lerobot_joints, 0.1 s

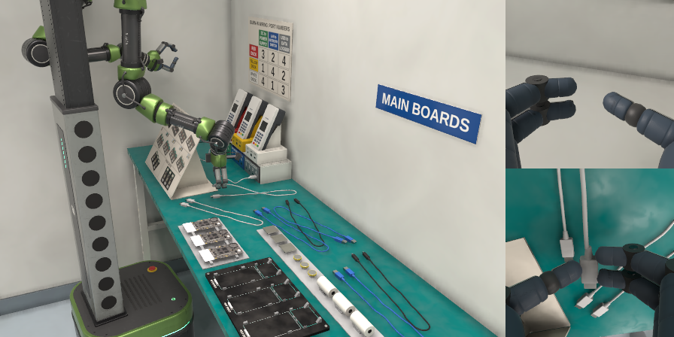R joints 46 -13 88 34 -96 57, 287 -350 859, 0 0 -100, -27 -96 0, 12, tips 0 -15 129, 12 13 131, -12 13 131. L joints 5 -50 142 4 -31 -5, 392 235 1263, 98 4 19, 19 1 -98, 23, tips 0 20 130, 12 -20 130, -12 -19 130. Torso joints 842. Base. Camera -414 -1726 1557, 49 79 -38, 85 -52 0
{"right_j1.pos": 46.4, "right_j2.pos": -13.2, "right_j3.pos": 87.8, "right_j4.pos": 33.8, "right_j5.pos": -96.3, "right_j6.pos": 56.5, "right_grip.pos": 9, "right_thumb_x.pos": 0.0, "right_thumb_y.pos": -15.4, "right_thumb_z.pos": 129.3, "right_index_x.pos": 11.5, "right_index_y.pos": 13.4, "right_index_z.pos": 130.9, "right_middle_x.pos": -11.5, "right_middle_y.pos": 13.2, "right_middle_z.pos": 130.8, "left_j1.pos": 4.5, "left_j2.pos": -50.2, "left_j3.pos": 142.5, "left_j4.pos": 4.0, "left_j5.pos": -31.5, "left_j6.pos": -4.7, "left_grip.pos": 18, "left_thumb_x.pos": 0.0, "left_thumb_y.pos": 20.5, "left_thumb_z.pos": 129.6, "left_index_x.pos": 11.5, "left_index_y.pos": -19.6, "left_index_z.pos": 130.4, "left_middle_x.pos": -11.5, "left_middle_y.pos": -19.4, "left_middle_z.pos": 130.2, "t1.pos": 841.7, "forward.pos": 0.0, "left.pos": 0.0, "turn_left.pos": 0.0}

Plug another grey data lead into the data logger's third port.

{"right_j1.pos": 33.1, "right_j2.pos": -10.9, "right_j3.pos": 90.5, "right_j4.pos": 31.9, "right_j5.pos": -101.8, "right_j6.pos": 53.8, "right_grip.pos": 0, "right_thumb_x.pos": 0.0, "right_thumb_y.pos": -9.0, "right_thumb_z.pos": 125.7, "right_index_x.pos": 11.5, "right_index_y.pos": 8.9, "right_index_z.pos": 128.9, "right_middle_x.pos": -11.5, "right_middle_y.pos": 8.8, "right_middle_z.pos": 128.8, "left_j1.pos": 4.5, "left_j2.pos": -50.2, "left_j3.pos": 142.5, "left_j4.pos": 4.1, "left_j5.pos": -31.5, "left_j6.pos": -4.7, "left_grip.pos": 18, "left_thumb_x.pos": 0.0, "left_thumb_y.pos": 20.1, "left_thumb_z.pos": 129.0, "left_index_x.pos": 11.5, "left_index_y.pos": -19.6, "left_index_z.pos": 130.3, "left_middle_x.pos": -11.5, "left_middle_y.pos": -19.4, "left_middle_z.pos": 130.2, "t1.pos": 841.8, "forward.pos": 0.0, "left.pos": 0.1, "turn_left.pos": 0.0}
